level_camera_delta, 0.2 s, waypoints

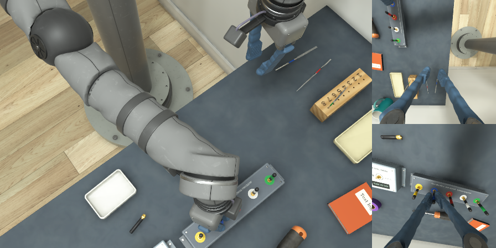R 66 752 88, 14 98 -15, 47 7 88, 6. L 143 605 375, 0 100 0, -48 0 88, 22. Camera 821, 0 93 37, 100 0 0

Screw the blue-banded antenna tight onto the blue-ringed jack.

R500500500500502500494 L500500500
